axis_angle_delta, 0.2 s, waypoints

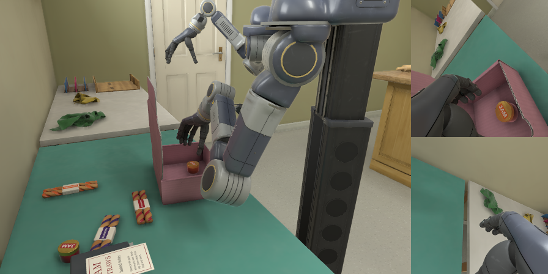R 383 -471 355, 0 0 -100, 100 0 0, 96, tips 15 -12 123, 21 106 124, 4 106 125, -13 107 122, -28 104 102. L 308 -117 104, 23 11 -97, -48 88 -2, 76, tips 15 -1 125, 21 -92 126, 4 -92 126, -12 -93 121, -28 -94 107. Base. Camera 226 802 485, 4 -94 -35, -100 -4 0

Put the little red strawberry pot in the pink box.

right position: 0.1 0.0 0.0; rotation: -0.88 -0.47 0.02 0.1
left position: -0.3 3.2 1.4; rotation: -0.11 -0.03 -0.99 7.9; gripper: 7.5; thumb: 0.0 0.0 0.0; index: 0.0 0.1 0.0; middle: 0.0 0.0 0.0; ring: 0.0 0.1 0.0; little: 0.0 0.1 0.0
base: 0.0 0.0 0.0
